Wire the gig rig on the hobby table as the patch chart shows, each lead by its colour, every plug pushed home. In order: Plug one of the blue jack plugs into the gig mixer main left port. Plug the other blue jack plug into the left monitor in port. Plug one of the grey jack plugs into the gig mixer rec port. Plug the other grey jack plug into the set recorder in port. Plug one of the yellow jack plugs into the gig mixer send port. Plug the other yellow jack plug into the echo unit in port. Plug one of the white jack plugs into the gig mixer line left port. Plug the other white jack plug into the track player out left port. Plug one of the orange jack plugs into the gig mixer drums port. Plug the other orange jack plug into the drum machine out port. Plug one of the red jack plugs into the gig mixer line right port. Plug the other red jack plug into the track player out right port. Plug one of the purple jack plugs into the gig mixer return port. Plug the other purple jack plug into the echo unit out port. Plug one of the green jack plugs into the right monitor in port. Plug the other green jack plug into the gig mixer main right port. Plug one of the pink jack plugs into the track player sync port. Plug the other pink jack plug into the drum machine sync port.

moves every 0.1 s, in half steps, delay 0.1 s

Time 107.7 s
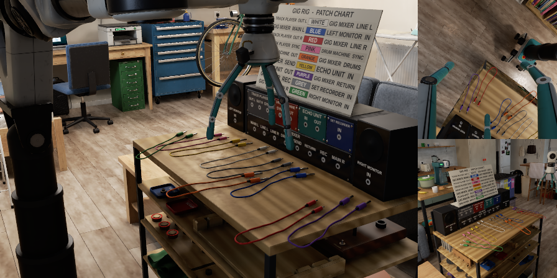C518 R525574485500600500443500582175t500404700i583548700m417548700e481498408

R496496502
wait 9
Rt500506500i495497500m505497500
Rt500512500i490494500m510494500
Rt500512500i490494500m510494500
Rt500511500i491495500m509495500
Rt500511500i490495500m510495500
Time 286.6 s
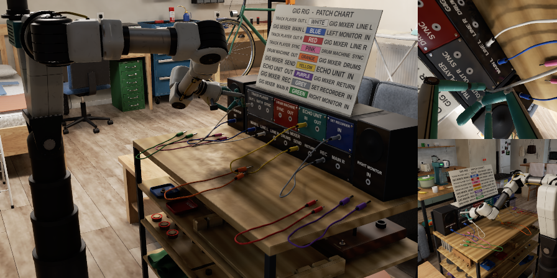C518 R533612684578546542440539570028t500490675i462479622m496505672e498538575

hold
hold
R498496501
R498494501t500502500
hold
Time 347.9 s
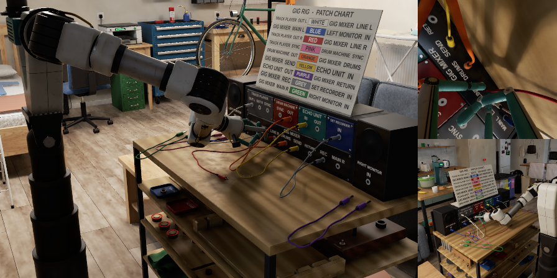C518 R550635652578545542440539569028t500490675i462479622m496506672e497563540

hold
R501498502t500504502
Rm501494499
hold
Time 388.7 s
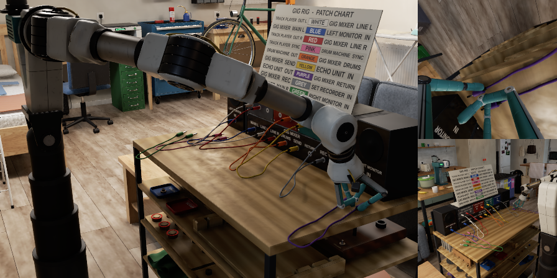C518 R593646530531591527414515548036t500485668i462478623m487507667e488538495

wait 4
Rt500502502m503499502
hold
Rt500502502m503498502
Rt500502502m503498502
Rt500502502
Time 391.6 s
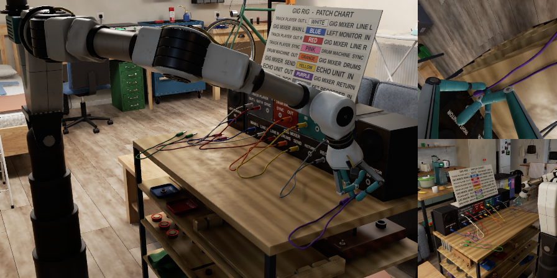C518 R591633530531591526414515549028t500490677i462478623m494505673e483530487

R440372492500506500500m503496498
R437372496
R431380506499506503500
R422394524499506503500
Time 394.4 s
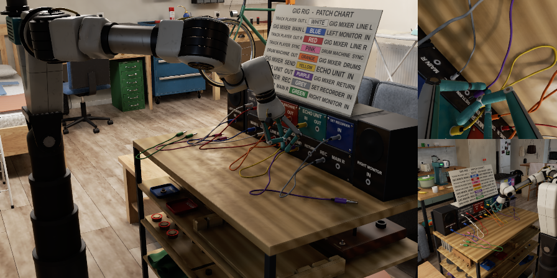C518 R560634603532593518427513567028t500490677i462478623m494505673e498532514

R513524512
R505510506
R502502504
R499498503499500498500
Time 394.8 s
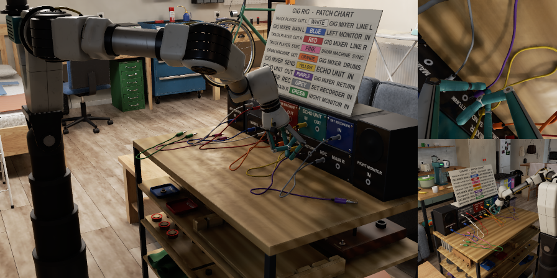C518 R562637605533593518427513567028t500490677i462478623m494505673e498534516

hold
hold
hold
hold
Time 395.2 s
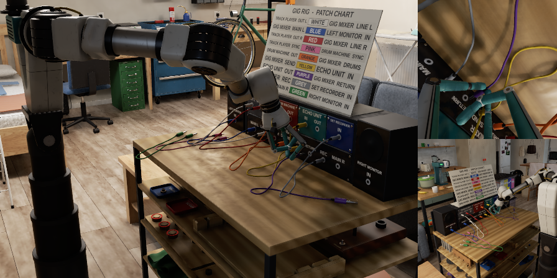C518 R563637605533593518427513567028t500490677i462478623m494505673e499534516

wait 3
R498498501
hold
hold
R503500501501504502500
R505500502504508503500
R511500503504512503500
R512500505504512503500
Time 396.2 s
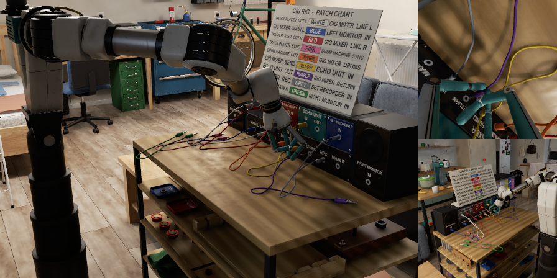C518 R564637605533593518430511570028t500490677i462478623m494505673e499535517

R512500505503510501500
R510498506
R510498506
R508496507
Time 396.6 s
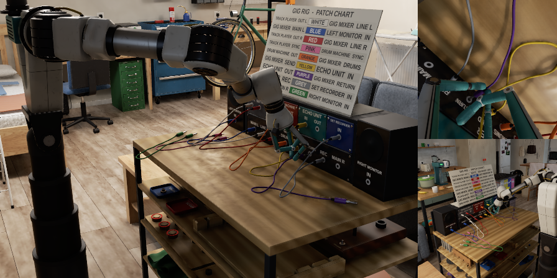C518 R566638606533593518432510573028t500490677i462478623m494505673e499535519

R508498507
hold
hold
R499496503
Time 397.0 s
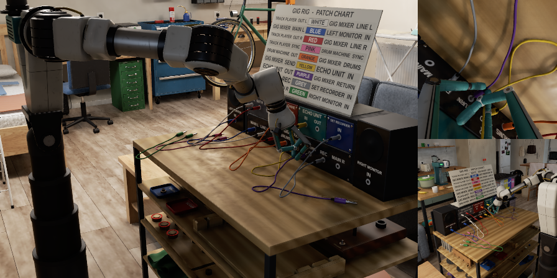C518 R567638607533593518432510573028t500490677i462478623m494505673e499535520

hold
hold
hold
R501498502499498498500
R504498503500496496500
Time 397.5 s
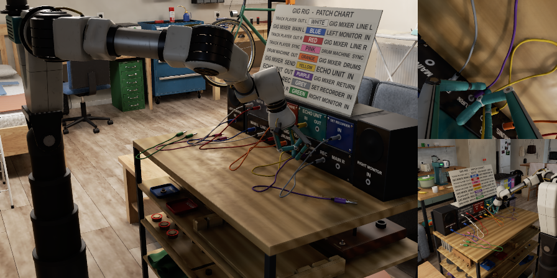C518 R568638607534592518432511572028t500490677i462478623m495505673e500535520

R507498505501494493500
R508496507501494493500
R512496510503494492500
R513496512503494492500
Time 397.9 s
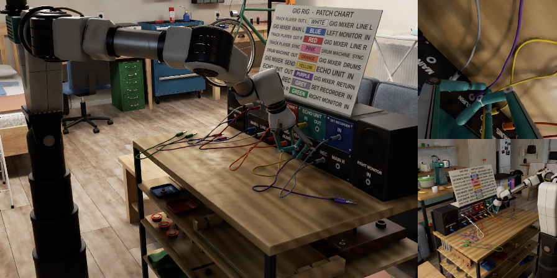C518 R569638607536591519430513570027t500491676i462478623m496506673e499536520

R515496512501494493500
R514498511
R514496511t500501500
R518496513
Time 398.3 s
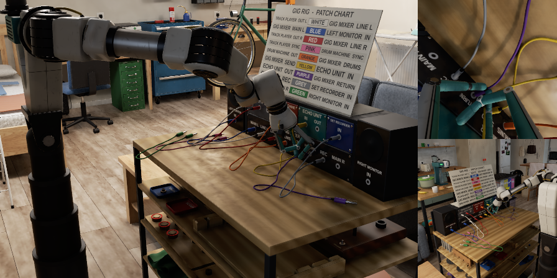C518 R571638608538590521429514569027t500492675i462478623m496506672e499537520

R519494515t500500501
R520494517
R516496514
R513496512
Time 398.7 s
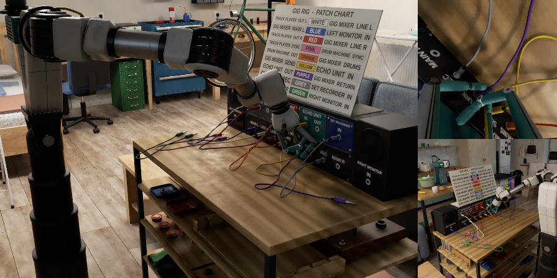C518 R573638610538590521429514569027t500491676i462478623m496506672e500537522

hold
hold
R504496507
R498496505
R495496503
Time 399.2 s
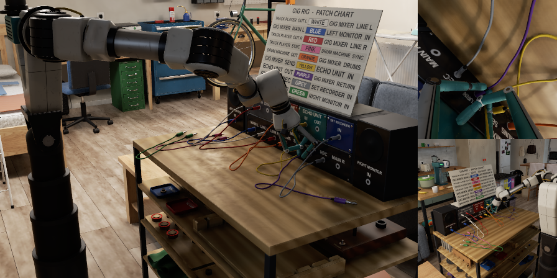C518 R573638609538590521429514569027t500491676i462478623m496506672e500537522

R491496500
hold
hold
Rm502496498
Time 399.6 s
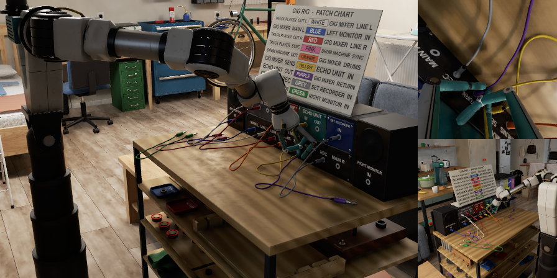C518 R572637609538590521429514569028t500490677i462478623m495505673e500537522

hold
hold
Rt500507489i536521542m502496493
Rt500500489i541524543m497499492
R496496500t500496488i543526533m492501492
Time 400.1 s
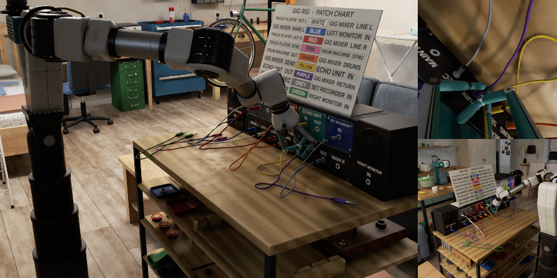C518 R572638609538590521429514569007t500491669i489493658m494506669e500537522

R493492499t500494493i521512509m491501494
R492492497t500497499i513508505m493501496
R489490497498500501500t500499504i506503502m496502500
R483482493499500503500i503502501
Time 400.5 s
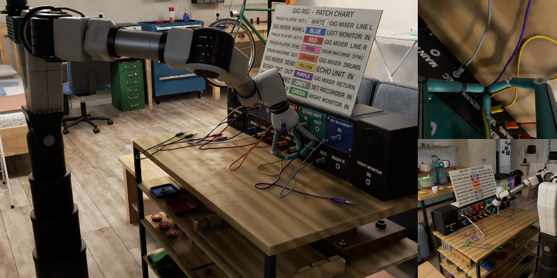C518 R572637609538590521429514569016t500485664i510506667m486507663e500537521

R473472487497500504500m499500502e497480481
R463464481m500500502e494476471
R455460478499500503500m501500502
R459464481499500503500m502500502
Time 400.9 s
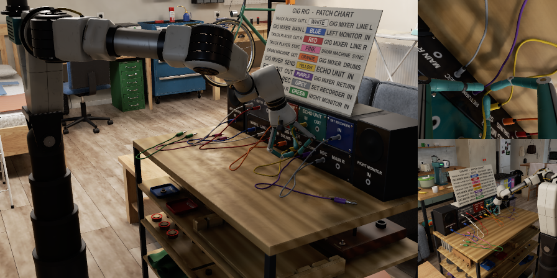C518 R567632606537591520428514568018t500486667i512507667m485508666e499533516

R465472484499500503500
Rm502499501
R487490497
hold
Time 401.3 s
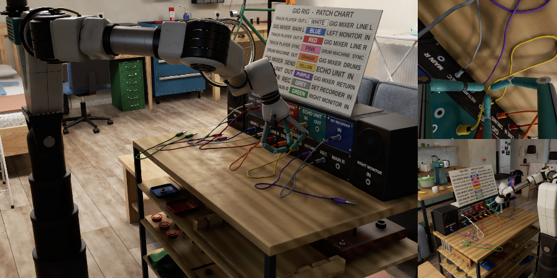C518 R563629604536591520428513568016t500486667i512507667m487507667e498531513

hold
hold
R496496500t500497500i503501500m498502500
R492494497t500492500i508504500m493504500
R488492495t500487500i512507500m488507500
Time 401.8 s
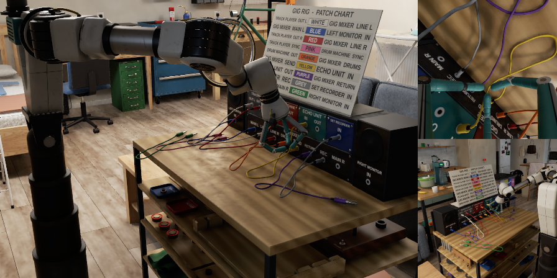C518 R562629604536591520428513568023t500482668i515509668m485509668e497531513

R485488492t500484510i514508510m486508510
R482486491t500483525i515509525m485509525
R479486490t500490525i507504524m493504524
R476486492t500498514m499501515
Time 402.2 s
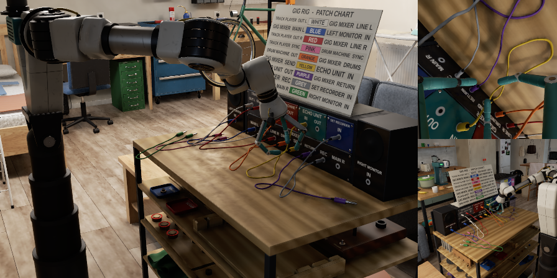C518 R561627603536591520428513568064t500462687i533519687m467519687e496531510

R478486491t500498505i502501506m497502509
R478484491t500497502m496502504
R478484491t500497502i503502502
R478484491m500500499
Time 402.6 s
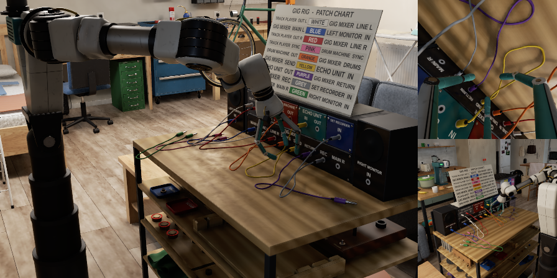C518 R557625601536591520428513568070t500458697i536521696m464521698e495530507

R479486490m500500499
R482488491
R487492496
R490494498
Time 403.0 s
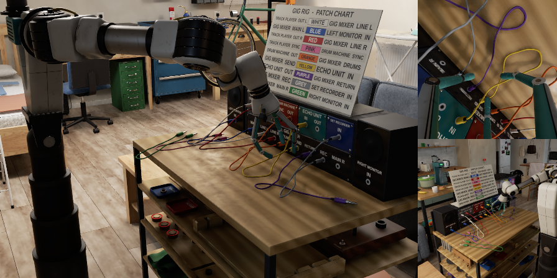C518 R555624600536591520428513568071t500458697i536521697m464521697e494530505

hold
R496496500
hold
hold
R498494501t500506485i495497485m505497485
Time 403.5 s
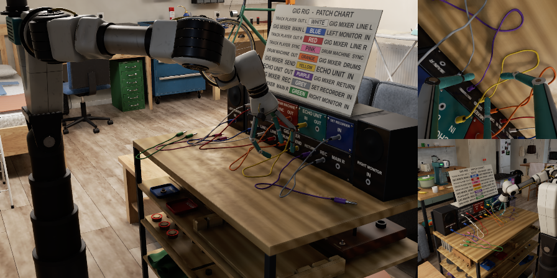C518 R554623599536591520428513568070t500459697i536521696m465520697e494530504

R498490501t500511471i490494471m510494471
R498478501t500511474i490494474m509495474
R496466500t500511486i492495486m508496486
R497450499t500511497i492495497m508495497e495478491
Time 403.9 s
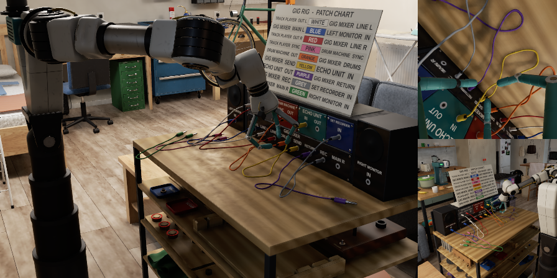C518 R554620599536591520428513568039t500475667i522513667m478513668e494529504

R497440495500502500500t500511500i490494500m510494500
R498444483500510500500t500502499i497499499m503498499
R500456464498518501500t500508496i490495495m510494495
R500474444498528501500t500504500i497498500m503498500
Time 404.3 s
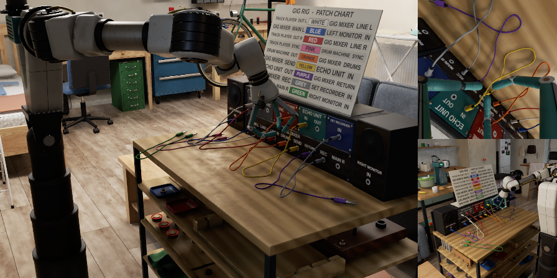C518 R554613597536591518431513571022t500482666i515509666m485508666e493525501

R504486424498536501500t500505498i494497498m506497497
R508494415500542500500t500499503i501501503m498501503
R511496411499544498500t500499502i501501502
R519498414499546498500t500499502m498501502
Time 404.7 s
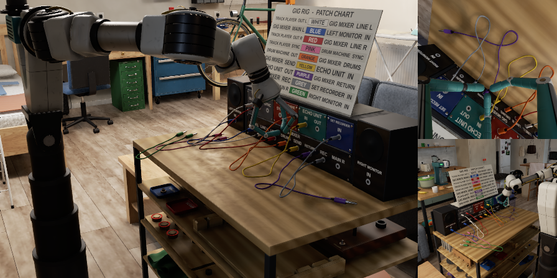C518 R556611581540591509451513586016t500485668i512507667m488507668e489526495

R529498416497546499500e486498478
R536498417498546501500e490496485
R541498418498546501500e495494489
R544498419500546500500
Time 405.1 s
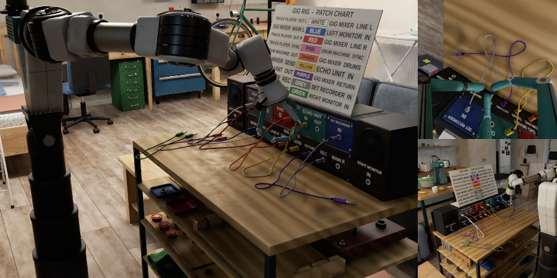C518 R562612569540592499471514595016t500485668i512507668m488507667e487526492

R548500422499546498500
R552504426499546498500
R556508429497546499500
R558510434498544501500
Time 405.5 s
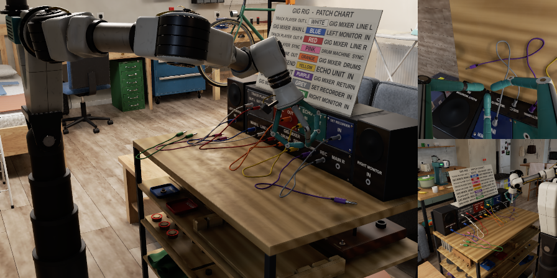C518 R572613554538592487500514599016t500485668i512507668m488507667e487526493

R557510440498542501500
R547508451499534498500
R534506465499524498500
R519502479499514498500
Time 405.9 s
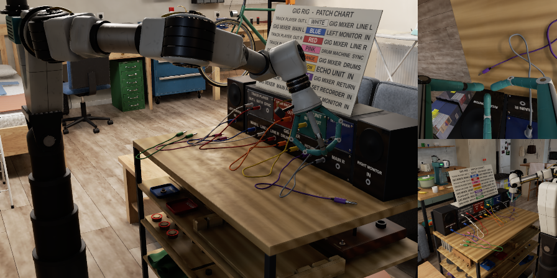C518 R579615546535592481516514598016t500485668i512507668m488507667e490527496

hold
hold
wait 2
Ri494496503
Ri488493493
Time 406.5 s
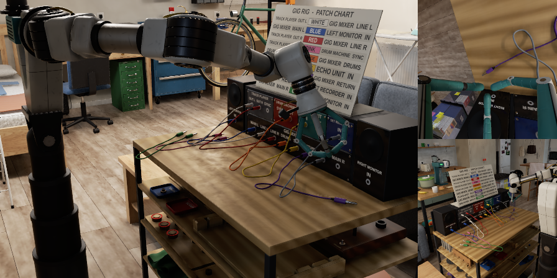C518 R580615545535591479520514597016t500485668i512507668m488507667e490527497

Ri488493492
Ri488493491
Ri489494490
Ri490494490
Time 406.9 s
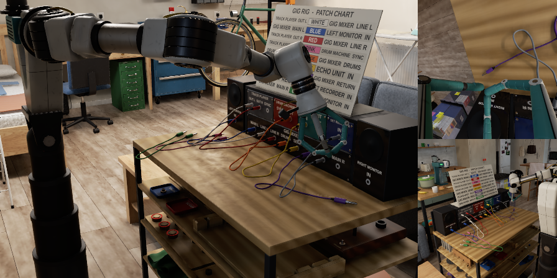C518 R580615545535591479519515597009t500485668i497498660m488507667e490527497

Ri490494489
Ri491494489
Ri491495489
Ri492495490
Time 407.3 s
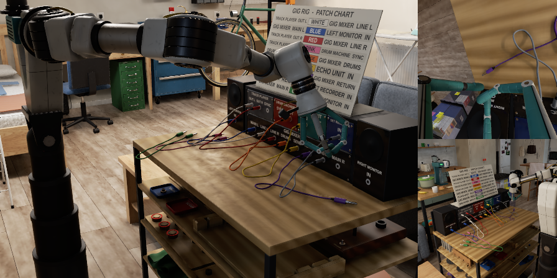C518 R580615545535591479519515597019t500485668i484490645m488507667e490527497

Ri493496492
Ri493496493
Ri493496494
Ri493496494
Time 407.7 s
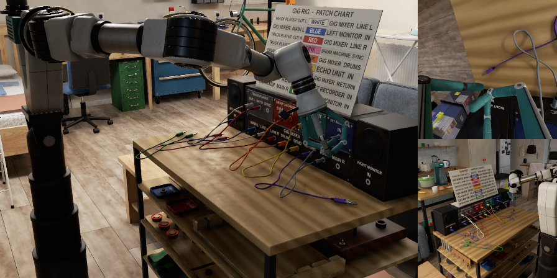C518 R580615545535591479519515597026t500485668i474485635m488507667e490527497

R498506501i497498498
R500522500i497498497e504504507
R500548500i497498497e506512512
R501572497e509522518
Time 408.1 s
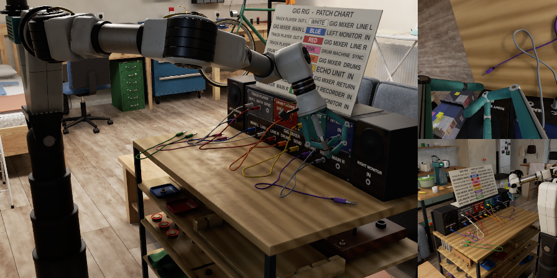C518 R580618545535591479519514597031t500485668i468481629m488507667e491528498

R503592496i497499497e511532521
R504600494i497499497
R504598495i497499497
R504584495i497498497
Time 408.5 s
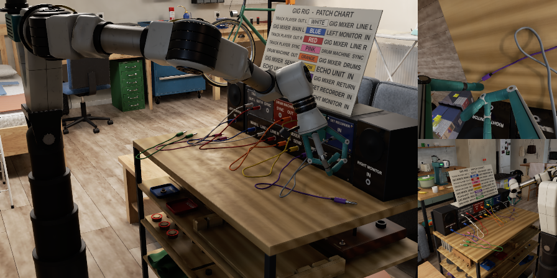C518 R581632544535591479519515597033t500485668i465480626m488507667e493533502

R503570496i498498497
R501552497
R502536499
R501522497
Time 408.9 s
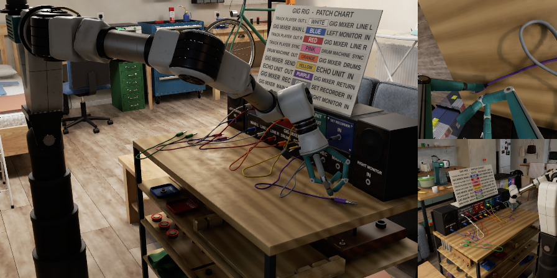C518 R583644544535591479519515597035t500485668i463478623m488507667e493538504

R501512497
hold
R498498501
hold
